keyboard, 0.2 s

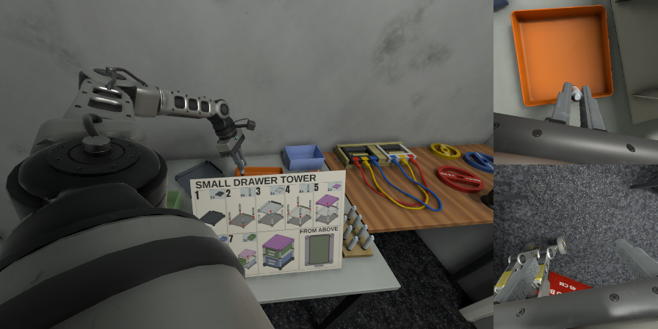R 504 239 -261, 0 100 0, 56 0 -83, 110. L -17 454 541, 36 93 -13, -33 0 -94, 13. Base. Head 56 40. Camera 592, 0 64 77, 100 0 0

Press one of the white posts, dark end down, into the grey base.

L> a38 f24 w17 q5 x13
